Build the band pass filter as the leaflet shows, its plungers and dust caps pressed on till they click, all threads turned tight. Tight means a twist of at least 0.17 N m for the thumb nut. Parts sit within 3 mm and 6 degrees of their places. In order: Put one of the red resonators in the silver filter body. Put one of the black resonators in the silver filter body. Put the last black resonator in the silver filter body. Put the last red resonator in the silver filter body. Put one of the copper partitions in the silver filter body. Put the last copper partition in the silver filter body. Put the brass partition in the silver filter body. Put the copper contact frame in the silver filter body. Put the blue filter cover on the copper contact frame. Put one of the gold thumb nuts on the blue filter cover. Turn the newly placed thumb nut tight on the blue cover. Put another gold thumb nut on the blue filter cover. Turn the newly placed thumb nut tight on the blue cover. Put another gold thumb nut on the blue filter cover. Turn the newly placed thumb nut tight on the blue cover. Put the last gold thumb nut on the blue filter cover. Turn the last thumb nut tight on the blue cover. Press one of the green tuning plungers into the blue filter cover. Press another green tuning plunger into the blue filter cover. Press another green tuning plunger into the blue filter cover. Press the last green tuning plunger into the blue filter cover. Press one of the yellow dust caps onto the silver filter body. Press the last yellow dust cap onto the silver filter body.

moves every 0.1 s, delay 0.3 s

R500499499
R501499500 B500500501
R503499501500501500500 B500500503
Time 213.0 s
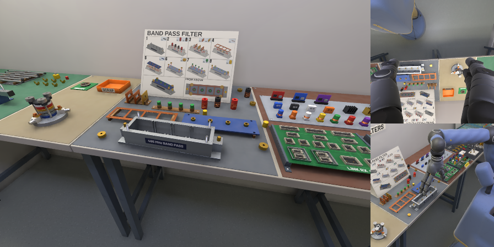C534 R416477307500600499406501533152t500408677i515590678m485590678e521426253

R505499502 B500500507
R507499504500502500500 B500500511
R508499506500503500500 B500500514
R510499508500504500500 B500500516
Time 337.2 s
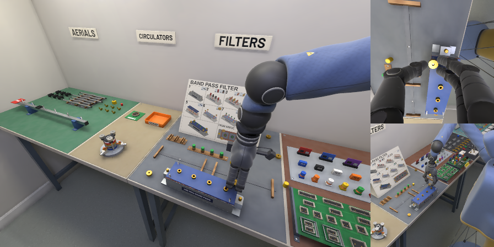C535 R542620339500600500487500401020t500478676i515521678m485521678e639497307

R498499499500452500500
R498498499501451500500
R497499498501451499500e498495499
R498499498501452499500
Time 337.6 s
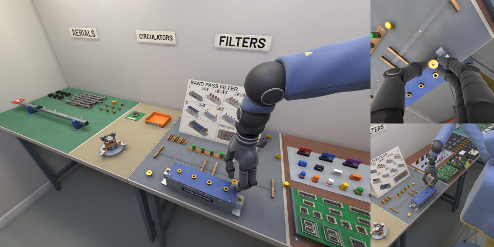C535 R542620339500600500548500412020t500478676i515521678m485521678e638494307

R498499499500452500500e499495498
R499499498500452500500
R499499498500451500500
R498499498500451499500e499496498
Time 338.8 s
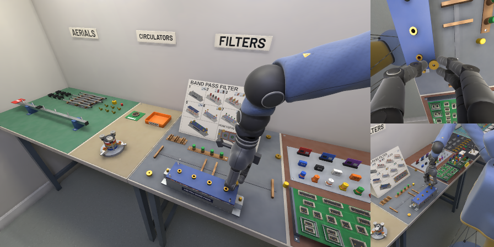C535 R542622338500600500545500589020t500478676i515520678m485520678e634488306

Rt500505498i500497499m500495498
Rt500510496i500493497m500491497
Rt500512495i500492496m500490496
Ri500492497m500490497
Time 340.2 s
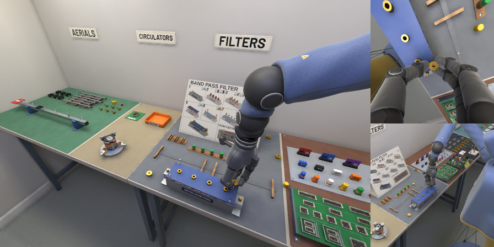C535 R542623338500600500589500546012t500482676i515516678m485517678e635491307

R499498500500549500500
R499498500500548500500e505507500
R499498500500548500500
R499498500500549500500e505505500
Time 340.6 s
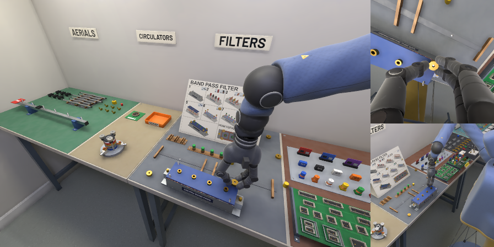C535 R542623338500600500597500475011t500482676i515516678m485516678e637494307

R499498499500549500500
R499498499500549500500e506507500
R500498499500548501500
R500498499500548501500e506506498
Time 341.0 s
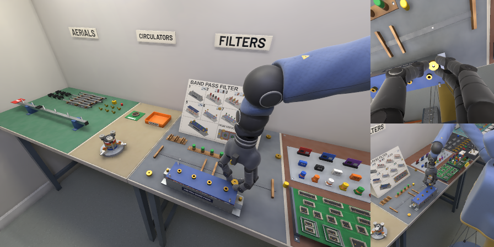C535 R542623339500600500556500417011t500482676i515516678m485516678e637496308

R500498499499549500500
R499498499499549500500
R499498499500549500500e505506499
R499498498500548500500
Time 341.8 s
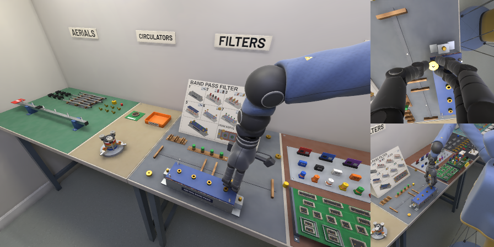C535 R543623339500600500419500441011t500482676i515515678m485516678e640500308

R498498498500549500500e505503499
R498498498500549500500
R498498498500549501500e504506499
R498498498500548501500
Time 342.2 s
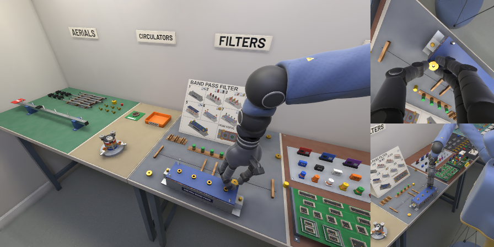C535 R543623338500600501400500509011t500482676i515515678m485516678e641502309

R498498499500548500500
R498498499499549500500e502505501
R497498499499547500500t500512495i500491497m500490497
R498498499500533500500t500505498i500496499m500496499
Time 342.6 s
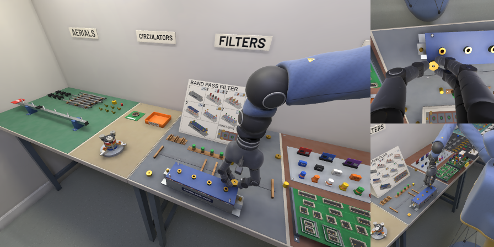C535 R543623338500600501425499567011t500482676i515516678m485516678e642505309

Rt500499500i500501500m500501500
Rt500498500i500502500m500502500
R499498499500500500500t500497500i500503500m500503500
hold
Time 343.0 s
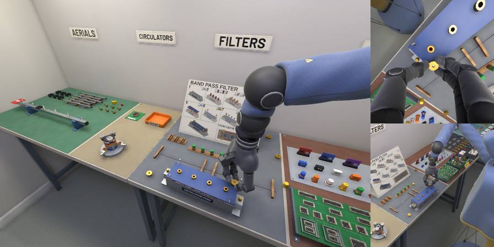C535 R542623337500600500472500596012t500482676i515516678m485517679e642506310

hold
Rt500500499
Rt500501500
hold
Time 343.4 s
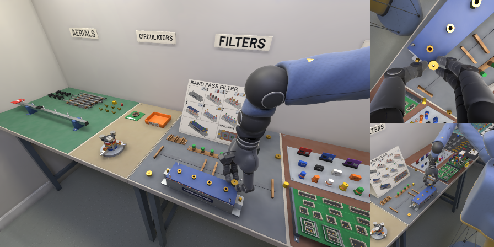C535 R543623337500600500472500596018t500479676i515519678m485520679e642506310

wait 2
R499497500500480500500e501497497
R499495500500460500500
R500494500501452500500e501494494
R500495500501451499500e501495496
R500496501500450499500t500499500i500501500m500501500e500495497
R499498501500451499500e501497498
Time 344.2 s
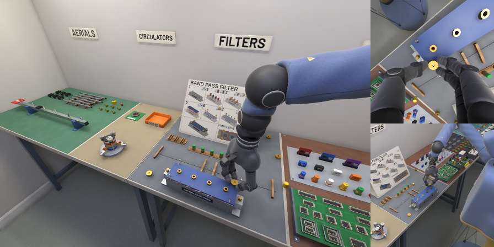C535 R543622338500600500439500580018t500479676i515520678m485520679e642503308

R499499501500451500500m500501499
R498499500500451500500t500499500e501497498
R499499500500452500500
R498499501501451499500e500495498
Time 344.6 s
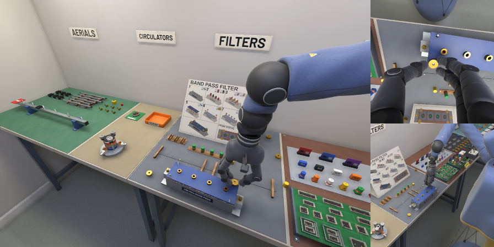C535 R543620338500600500402500519019t500478676i515520678m485521679e641501308

R498499501501452499500
R498498501500452499500
R498499500500451500500e500497498
R498499500500452500500
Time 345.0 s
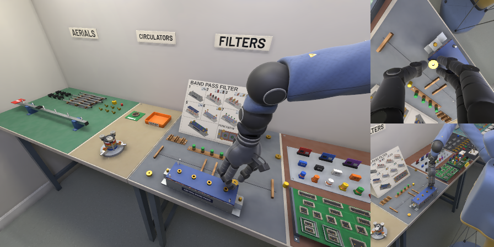C535 R543621339500600501414500449020t500478676i515520678m485521678e640499307

R498499500501451500500
R497499500501451500500e499496498
R497499499500452499500
R497498499500452499500
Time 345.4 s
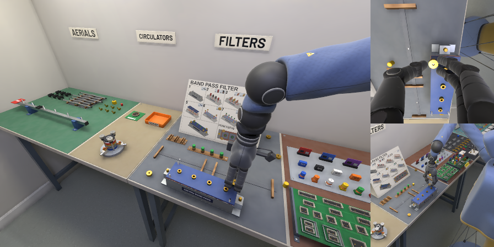C535 R542621339500600500470500405021t500478676i515520678m485521678e639498307

R498499499500452500500e500498498
R498499499500452500500
R498499498501452500500e499495497
R498499498501451500500
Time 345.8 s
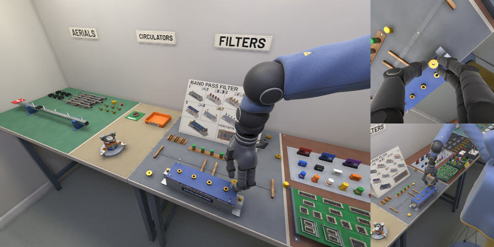C535 R542621339500600500541500409021t500478676i515520678m485521678e638495307

R498498498500451500500
R498499498500451499500e499496499
R499499498500451500500
R499499498500451500500e500495497
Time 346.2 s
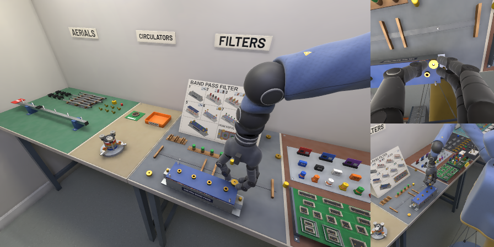C535 R542621339500600500591500458021t500478676i515520678m485521678e637493307

R499500498500452500500
R499500498501452500500
R500501498501452500500e500498497
R500503499500451499500
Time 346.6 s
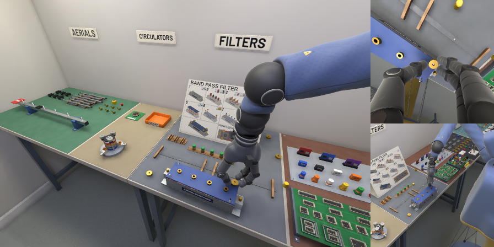C535 R542621338500600500596500529021t500478676i515520678m485521678e635490306

R499504499500452499500t500502500i500497500m500498500e498498500
R499502499500468500500t500505500i500494500m500496500e501499499
R499500499500487500500
R499499499t500502500i500499499m500501500
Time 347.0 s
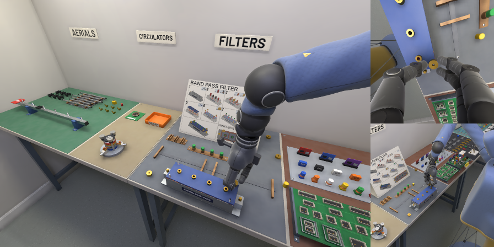C535 R542622338500600500552500585020t500478676i515520678m485521678e634488306

Rt500504498i500496498m500497499
Rt500510496i500491496m500492497
Rt500515494i500487495m500488496
Rt500514494
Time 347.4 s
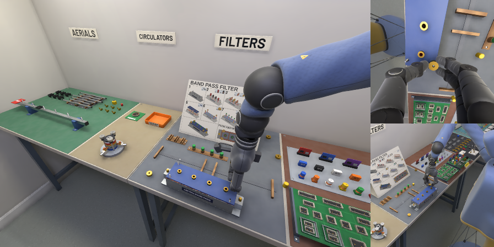C535 R542623338500600500534500594016t500481677i515518678m485520678e634488306

Rt500514494i500488496m500488496
hold
Rm500489496
R499498499500501500500
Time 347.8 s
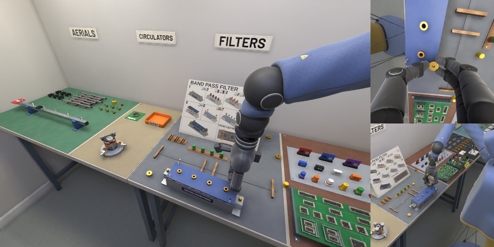C535 R542623338500600500535500594012t500482676i515516678m485518677e634488306

R499498500500516500500
R498498500500535500500
R498498500500546500500e504506500
R498498500500548500500
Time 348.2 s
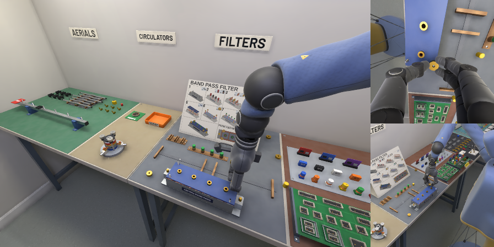C535 R542623338500600500543500590012t500482676i515516678m485517677e634489306

R498498500500549500500
R499498501500549500500e505506501
R499498500500548500500
R499498500500549500500e505506500
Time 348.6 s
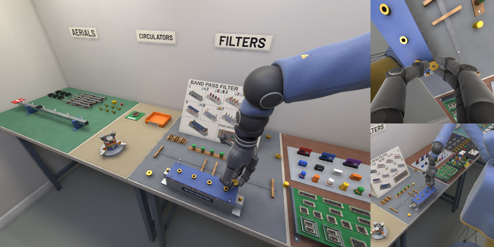C535 R542623338500600500595500533011t500482676i515516678m485517677e635491307

R499498500500549500500
R499498500500549500500e505508501
R499498500500549500500e505506500
R499498500500549500500
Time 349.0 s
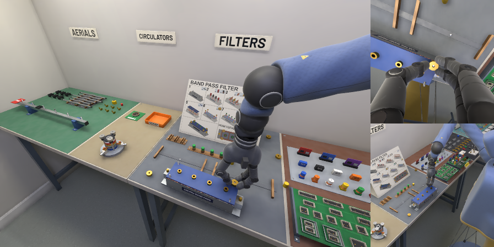C535 R542623339500600500596500471011t500482676i515516678m485517677e636493307

R499498500500548500500e507507500
R500498500500549501500
R500498499500548501500e506506498
R500498499500549500500
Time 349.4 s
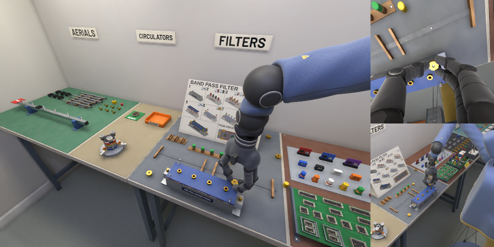C535 R542623339500600500544500410011t500482676i515516678m485517677e637496308

R499498499499549500500
R499498499499549500500e506505499
R500498499500549500500
R499498499500549500500
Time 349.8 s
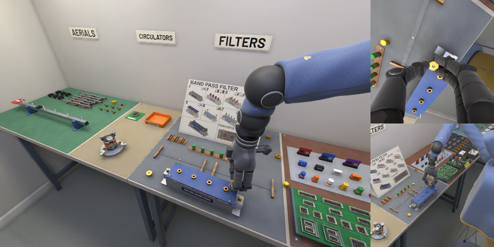C535 R543623339500600500482500402011t500482676i515515678m485517677e639499308

R499498498500549500500e506507499
R499498498500549500500
R499498498500549500500e504504499
R499498498500549501500
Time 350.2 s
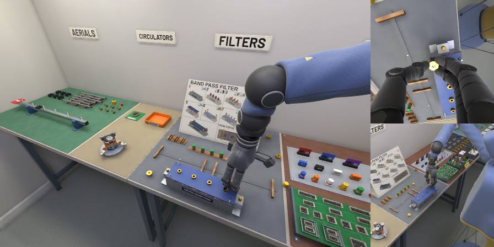C535 R543623339500600500416500445011t500482676i515515678m485517677e640500308

R498498498500549500500
R498498499500549500500e503506501
R498498499500548500500
R498498499500548500500e504504499
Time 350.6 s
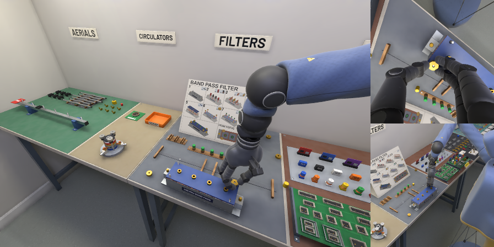C535 R543623338500600500400500506011t500482676i515515678m485517677e641503309

R498498499500549500500
R498497499500549500500e503504500
R498497499500549500500m500491497
R498498499500536500500t500506498i500495498m500496499
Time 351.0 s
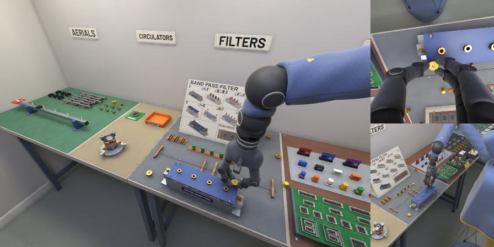C535 R543623338500600500429500570011t500482676i515515678m485517677e641504309

R498498499500516500500t500499500i500500499m500501500e503501498
R499498499500504500500t500498500i500502500m500502500
Rt500497500i500502500m500503500
hold
